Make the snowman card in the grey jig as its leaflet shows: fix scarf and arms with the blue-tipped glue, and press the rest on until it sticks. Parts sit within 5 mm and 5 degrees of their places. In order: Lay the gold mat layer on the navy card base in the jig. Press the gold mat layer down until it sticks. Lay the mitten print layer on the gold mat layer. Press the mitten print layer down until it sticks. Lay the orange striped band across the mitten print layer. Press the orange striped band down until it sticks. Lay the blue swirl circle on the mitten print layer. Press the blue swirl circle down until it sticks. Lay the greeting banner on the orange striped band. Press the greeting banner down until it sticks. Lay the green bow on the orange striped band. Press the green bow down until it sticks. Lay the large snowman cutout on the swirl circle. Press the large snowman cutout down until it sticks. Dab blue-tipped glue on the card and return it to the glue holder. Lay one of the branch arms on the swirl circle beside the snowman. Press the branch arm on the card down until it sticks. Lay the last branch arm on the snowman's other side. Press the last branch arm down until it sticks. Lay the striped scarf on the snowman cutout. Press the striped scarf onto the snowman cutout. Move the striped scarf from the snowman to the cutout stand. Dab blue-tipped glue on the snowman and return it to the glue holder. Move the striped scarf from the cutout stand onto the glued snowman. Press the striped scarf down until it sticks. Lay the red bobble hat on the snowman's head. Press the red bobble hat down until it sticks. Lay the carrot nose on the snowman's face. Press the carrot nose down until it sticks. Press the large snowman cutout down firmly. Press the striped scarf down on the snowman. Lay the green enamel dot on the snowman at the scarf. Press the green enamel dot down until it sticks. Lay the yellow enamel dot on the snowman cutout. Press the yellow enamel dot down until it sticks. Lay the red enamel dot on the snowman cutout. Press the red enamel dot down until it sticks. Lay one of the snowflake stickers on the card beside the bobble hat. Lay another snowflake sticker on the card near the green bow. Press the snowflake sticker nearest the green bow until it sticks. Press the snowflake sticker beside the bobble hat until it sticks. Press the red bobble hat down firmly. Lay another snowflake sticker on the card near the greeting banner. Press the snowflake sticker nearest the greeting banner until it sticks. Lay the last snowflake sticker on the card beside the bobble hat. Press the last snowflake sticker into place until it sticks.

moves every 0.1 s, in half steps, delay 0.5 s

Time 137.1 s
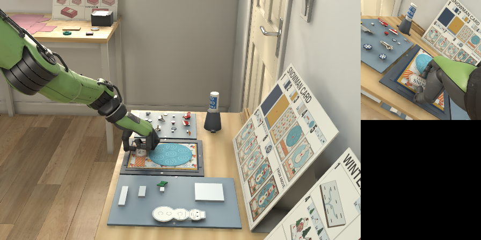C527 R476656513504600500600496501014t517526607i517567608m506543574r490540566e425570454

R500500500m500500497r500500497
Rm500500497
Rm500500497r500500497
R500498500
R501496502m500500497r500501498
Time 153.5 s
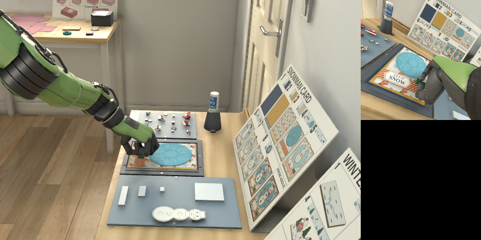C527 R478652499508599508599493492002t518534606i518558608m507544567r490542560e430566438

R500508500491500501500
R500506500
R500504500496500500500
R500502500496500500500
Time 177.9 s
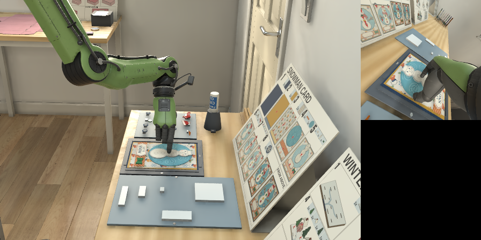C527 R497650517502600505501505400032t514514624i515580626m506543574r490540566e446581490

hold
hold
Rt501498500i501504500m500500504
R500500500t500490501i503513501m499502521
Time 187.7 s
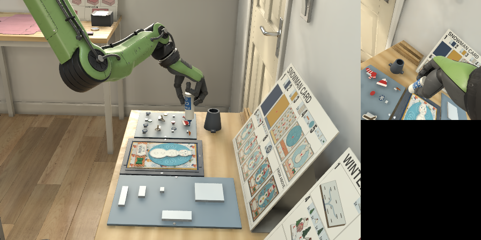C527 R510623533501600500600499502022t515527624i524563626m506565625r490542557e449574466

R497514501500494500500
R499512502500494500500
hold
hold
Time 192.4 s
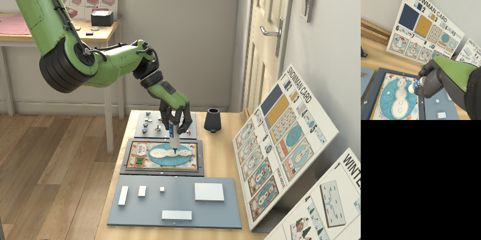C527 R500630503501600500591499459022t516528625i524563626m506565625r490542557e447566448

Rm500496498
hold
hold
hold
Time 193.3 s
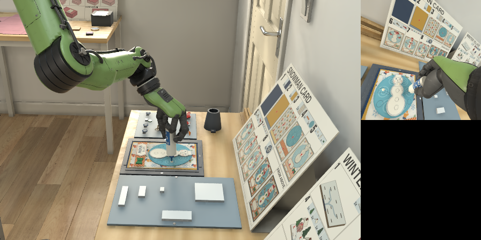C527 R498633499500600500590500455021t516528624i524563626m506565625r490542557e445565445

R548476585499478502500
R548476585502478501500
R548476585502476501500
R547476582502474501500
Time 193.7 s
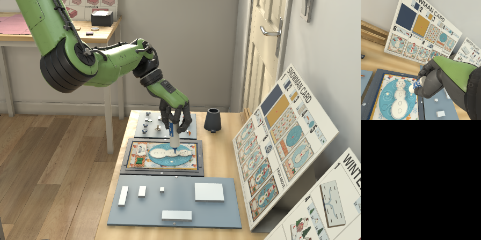C527 R502628506501600499591499459021t516527624i524563626m506565625r490542557e447566448

R548474585500474500500
R546476584500474500500
R546476584503474499500
R544478579503476499500
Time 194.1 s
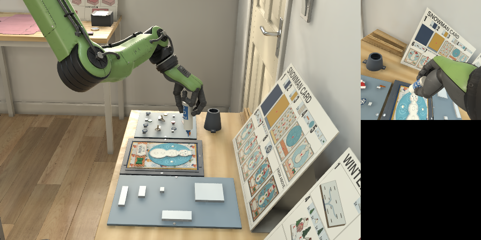C527 R511624523500600500596500473021t516527624i524563626m506565625r490542557e451572462

R542480575501478498500
R532488559498478499500
R522496546498480499500
R515500534496482498500
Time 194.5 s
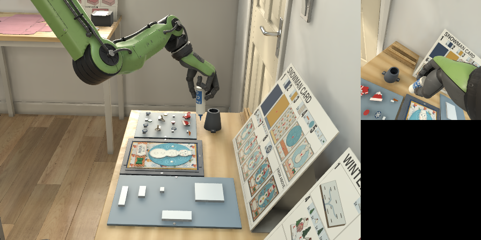C527 R521619540499600499600501492021t516527624i524563626m506565625r490542557e455574478

R511502528496484498500
R508510520499486497500
R507520514501490498500
R502528505
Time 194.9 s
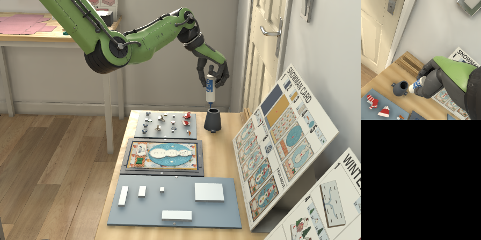C527 R529616554499600499600501508021t516527624i524563626m506565625r490542557e459573493

R502530501502498501500t500508498m500497500
R499538497502498501500
R499544497503498499500
R500546496504498500500
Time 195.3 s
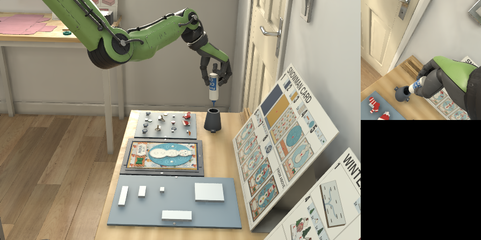C527 R531617560501600497598500519021t516527624i524563626m506565625r490542557e460572499

R502540496
R499530497
R498526499
R498516499499500502500t501506499m500494498
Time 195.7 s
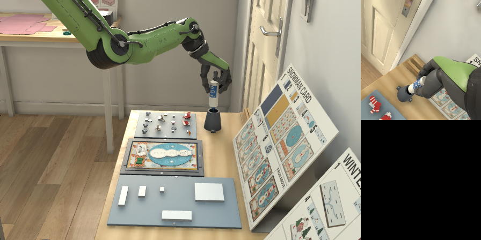C527 R532625560500600498598500521021t515528624i524563626m506565626r490542557e459573500

R496514498499500502500
R497514496
hold
R502502501500500500500
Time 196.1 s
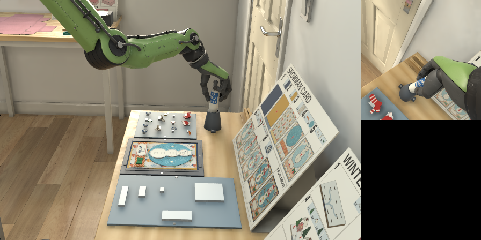C527 R532631560501600500598499522020t515529624i523562625m506566626r490542557e458574500

hold
hold
R500502500
hold
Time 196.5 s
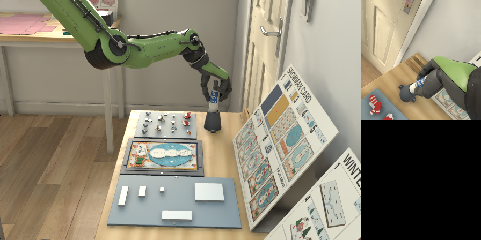C527 R532631560501600501598499522020t516528624i523562625m506566625r490543556e458574500

R500500500t500507498i500499500m500496499
hold
hold
hold
hold
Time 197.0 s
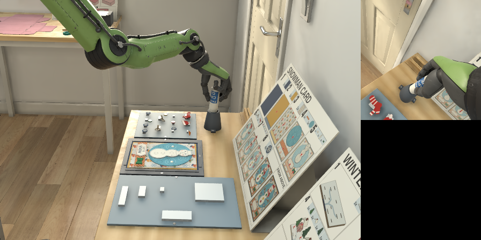C527 R533631560501600501598499522020t516528624i523561625m506565625r490542557e458574500

hold
hold
hold
Rt499506499
Rt500502500i500499500m500498500
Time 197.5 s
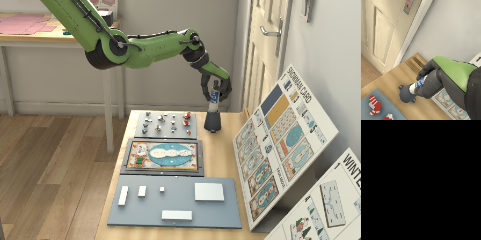C527 R533631560501600501598499522021t516528624i524562625m506566625r490542557e458574500

Rt500499500i500501500m500501500
Rt500498500i500502500m500502500
Rt500497500i500504500m500503500
Rt500496500i500505500m500504500
Rt500491500i500513500m500509500r500499502
Rt500493500r500499505
Rr500499505
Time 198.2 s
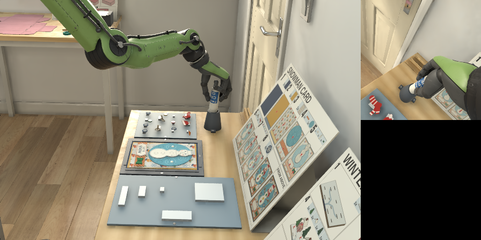C527 R533631560501600501598499522023t516526624i524562626m506566626r490542557e458574500

Rr500499507
R500498500
R498488499497500501500
R495472497496502500500
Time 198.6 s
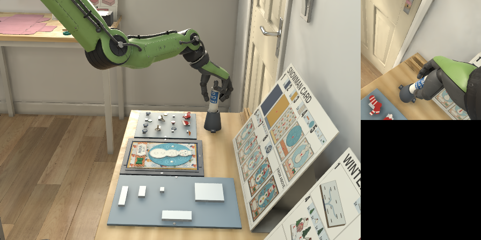C527 R533631560501600501598499522038t516520624i524572626m507573626r490542558e458574500

R495458497
R496452500496502498500
R499464502
hold
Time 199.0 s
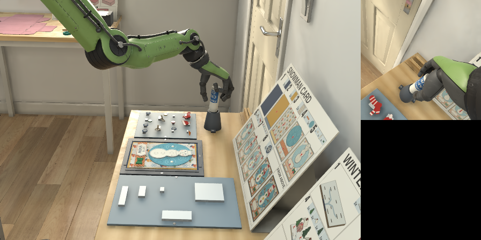C527 R533631560501600500598499522044t515517624i524576626m507577626r490540565e458574500

hold
hold
hold
hold
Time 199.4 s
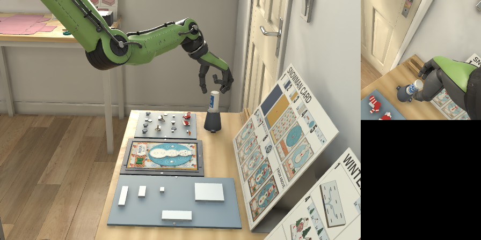C527 R532622560501600498598499521044t515517624i524577626m507577626r490540566e459573499

Rt500498501i500503501m500497499
Rt499490501i497512501m499484490
Rt499480501i495518501m498474474
Rt500476499i495523498m500472459
Rt500481497i494517497m502483465
Rm502494478
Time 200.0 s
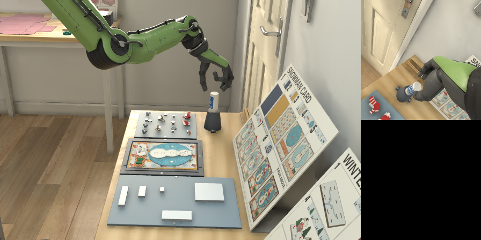C527 R532621560501600498598499521044t515517624i524577626m507577626r490540566e459573499

Rt500495499m500498492
Rm500500495
Rt501506502i500498501
R500506500500502500500t500513502i500490502
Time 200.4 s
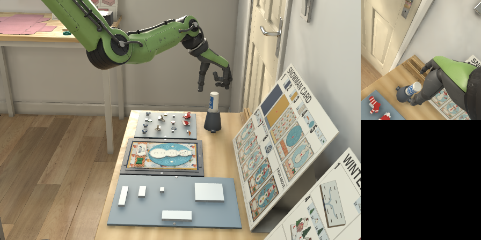C527 R532621560501600498598499521059t515498626i519596627m505549599r490540566e459573499

R499516497502502501500t500513501i500489501
R499524497502502501500t500510499i500487498
R500526496502502501500t500507495i500489492
R500524496t500509490i500486483
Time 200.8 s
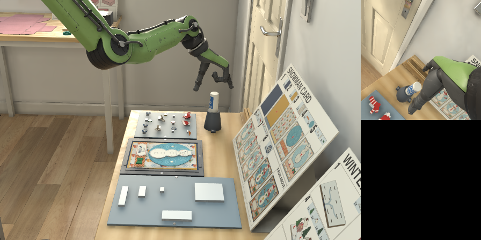C527 R532621560501600498598499521071t515487623i515605624m507543577r490540566e459573499

R501524498502500501500t501511483i501489485
R501522498t501509486i501491491
R500518500500498500500t501508492i501497498
R500516500t500504497i501497499
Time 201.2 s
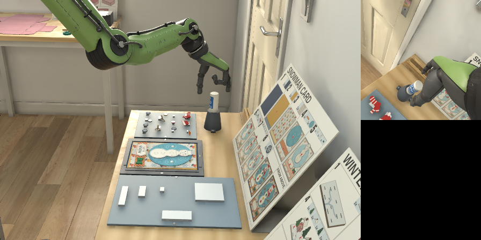C527 R532624560500600499598500520051t515502625i515592625m506543575r490540566e458573499

R500516500501496498500t500503499i500499499
R500510500t500502499i500497499m500500499
Rt500499500i499500500
R498502499t500501500i500498500
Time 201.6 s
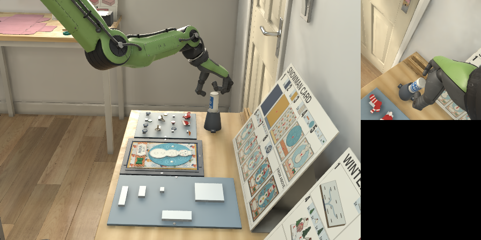C527 R532629559499600500598501519030t516515609i516576608m506543575r490540566e458574500

Ri500501500m500500501
Ri500498500
Rt500503500i500496500
Rt501505500
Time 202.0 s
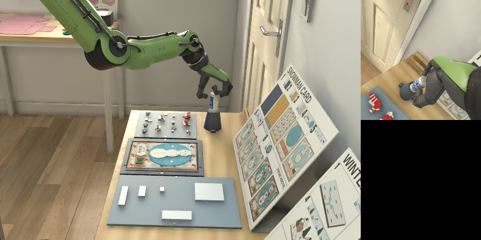C527 R532632559500600500598500522024t516520606i517573607m506543574r490540566e457574500

Ri501496500
Rt501503500i501496500
Rt500502500i500500501
Rt500502500
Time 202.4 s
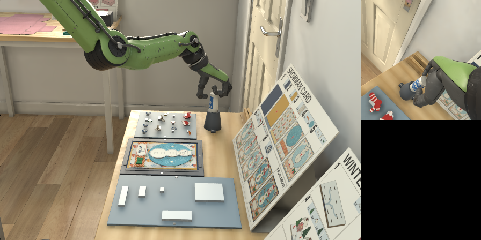C527 R532632559500600500598500522022t516521606i517573607m506543574r490540566e457574500

Rt500503500i499502500
Rt500503500
Rt500503500
Rt500499500i500498500m500500499
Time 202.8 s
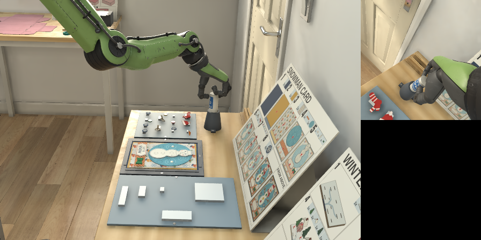C527 R532632559500600500598500522015t517525606i518568607m506543574r490540566e457574500

Rt500500499i501497499m500500497r500500498
Rr500500497
Rt500502499m500500497
Rm500500497r500500497
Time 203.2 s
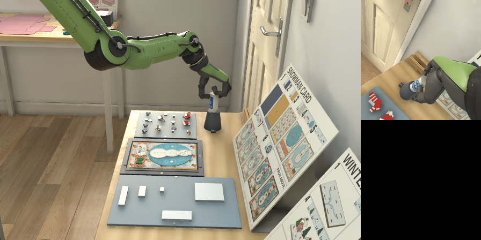C527 R532632559500600500598500522013t517528606i517569608m506543575r490540566e457574500

Rr500501498
Ri500498500
Rm500501499
hold
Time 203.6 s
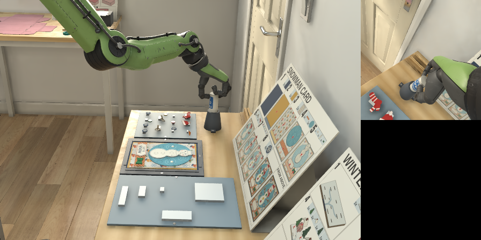C527 R532632559500600500598500522013t517528606i518568607m506543572r490540564e457574500

hold
hold
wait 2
Ri500499499m500500501r500500501
Rt500498500i500504500m500500502r500500502
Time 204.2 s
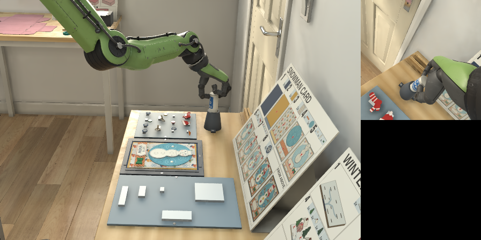C527 R532632559500600500598500522013t517528606i517568608m506544568r490541561e457574500

Rt500497500i500505500m500500503r500500503
Rt501497500m500500503r500500503
Ri499502500m500500503
Rt502499500r500500502
Ri499499500m500501502
Rt501502500i500497500m500501502r500500502
Rt500504500i501495500
Rt500506499i501493499
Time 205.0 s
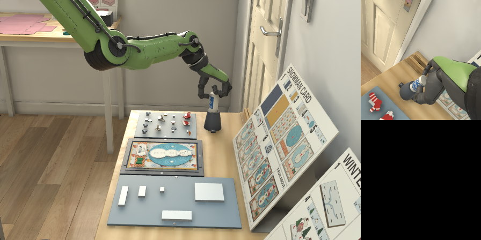C527 R532632559500600500598500522018t518526606i517572608m506544571r490541564e457574500

Rt499505499
Rt498503499m500500502
Rt497503499i502496499r500500501
Rt495503499i503496499
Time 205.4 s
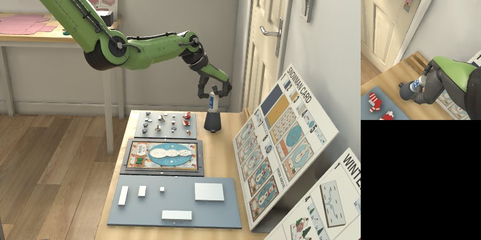C527 R532632559500600500598500522017t519526606i517571608m506545574r490541566e457574500

Rt495504499i505496499
Rt494505499i505495499
Rt494506499i505495499
Rt495506499i504495499
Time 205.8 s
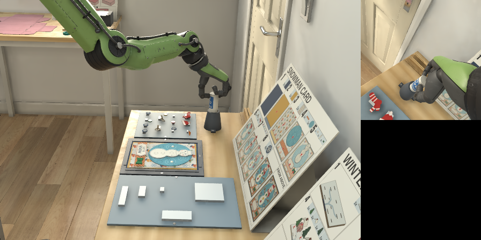C527 R532632559500600500598500522012t518529606i517568608m506545574r490541567e457574500

Rt496506499i503495499
Rt496501500i503499500
Rt496498500i504503500
Rt496496500i504505500
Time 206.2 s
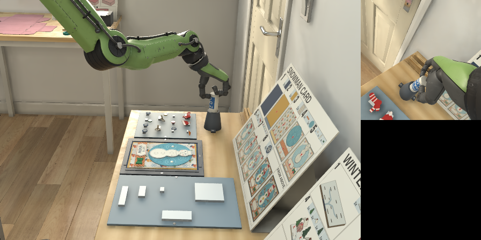C527 R532632559500600500598500522011t512530606i523566608m506545575r490541568e457574500

Rt500496500i500505500
Rt506496500i494505500
Rt512496500i488505500
Rt513497500i488504500
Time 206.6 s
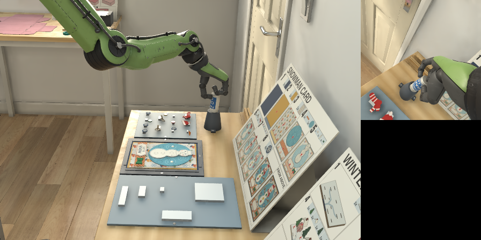C527 R532632559500600500598500522007t506532606i528563608m506545575r490541568e457574500

Rt509499500i492500500
Rt504502500i497496500
Rt501505499i500493499
Rt500506499i501493499
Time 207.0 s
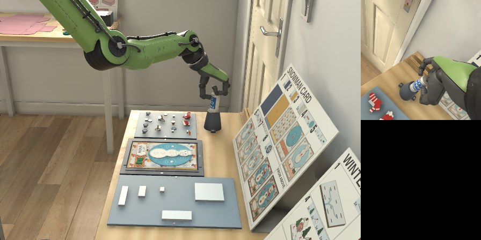C527 R532632559500600500598500522015t508527606i527570608m506545574r490541568e457574499

Rt499504499
hold
hold
Rt498502500i501496499
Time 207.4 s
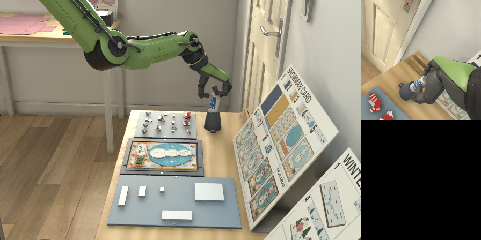C527 R532632559500600500598500522016t519527606i517570608m506545574r490541568e457574499

Ri502496499
Rt497502499
Ri502496499
hold
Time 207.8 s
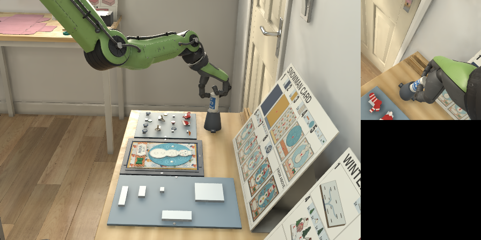C527 R532632559500600500598500522012t518529606i517568608m506544575r490541568e457574500

Rt498503499
Rt498498500i501503500
Rt498496500i501505500
Rt499496500
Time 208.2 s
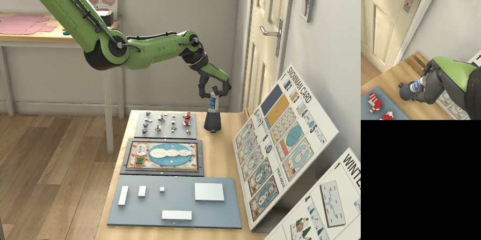C527 R532632559500600500598500522012t517529606i519567608m506545575r490541568e457574500

Rt502498500i499503500
Rt504499500i497501500
Rt504499500i496501500
Rt503500500i497500500
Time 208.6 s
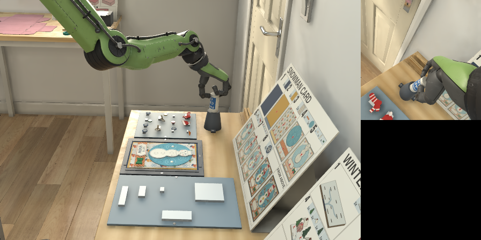C527 R532632559500600500598500522013t515528606i520568608m506545575r490541568e457574500

Rt501502500i499498500
Rt501504499i501494499
Rt500506499i501493499
Rt499505499
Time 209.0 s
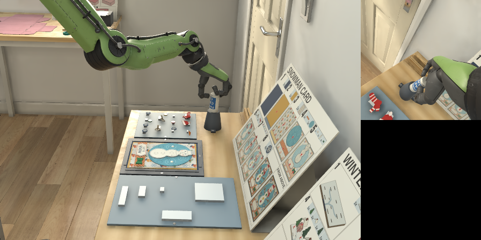C527 R532632559500600500598500522018t517525606i518572608m506545575r490541568e457574499

Rt499503500
hold
Rt499502500
hold
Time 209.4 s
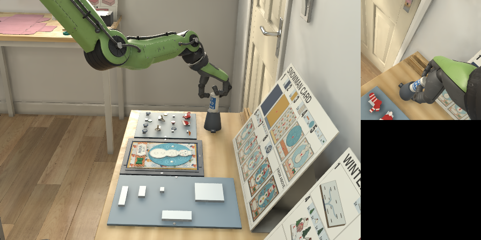C527 R532632559500600500598500522014t519528605i517568608m506545575r490541568e457574499

Rt498502499
Ri501497499
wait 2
Rt499498500i500501500
Rt499496500i500504500
Ri500505500
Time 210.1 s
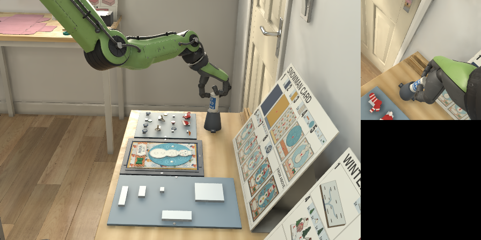C527 R532632559500600500598500522011t518530606i517568608m506545575r490541568e457574500

hold
Rt501499500i499502500
Rt502499500
hold
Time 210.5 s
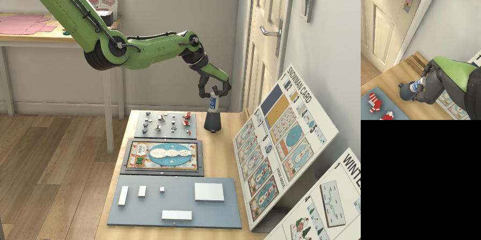C527 R532632559500600500598500522012t517529606i518568608m506545575r490541568e457574500

Rt502501500i500498500
Rt500503500i500495500
Rt500506499i501493499
Rt499505499i501494499
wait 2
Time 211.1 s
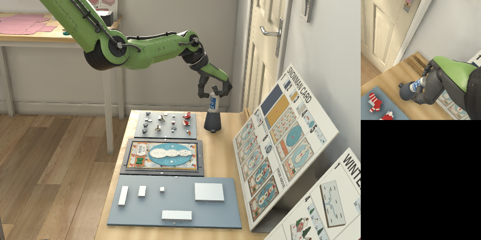C527 R532632559500600500598500522018t519525606i517572608m506545575r490541568e457574500

Rt499502500
hold
hold
Rt499502499
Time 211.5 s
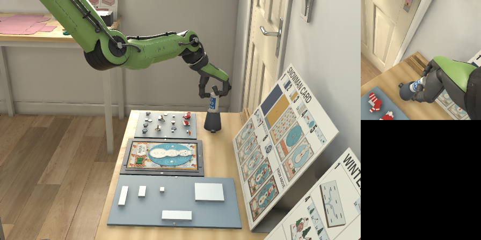C527 R532632559500600500598500522012t519529605i518567608m506545575r490541568e457574500

hold
hold
hold
Rt499500500i500500499
Rt500497500i500503500
Rt500496500i500505500
Rt500496500
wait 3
Rm500500501
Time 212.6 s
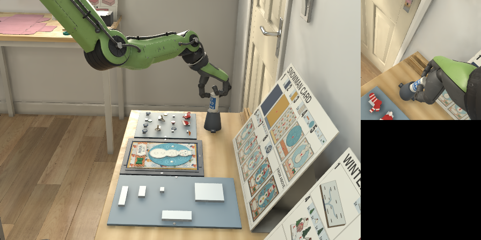C527 R532632559500600500598500522012t518529606i518568607m506545575r490541568e457574500

Rt499498501i499499500m500499500r500499499
Rt498497501r500499498
Rt498497501i499501500
R500490500499504502500t498493500i499505500m500499500
R498472499499506502500
R499454502500508500500t500496500
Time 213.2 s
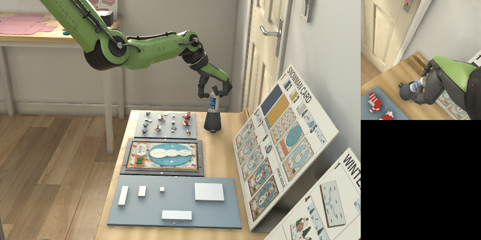C527 R532632559500600500598500522018t518525606i518572608m506545575r490541568e457574499

R499452502500508500500
R500464500500506500500
hold
hold
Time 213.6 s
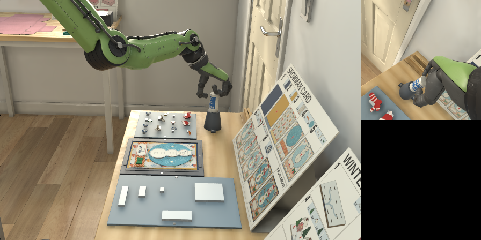C527 R532631559499600500598501520025t516519607i516575608m506543574r490540566e458574500

hold
R499500502
hold
hold
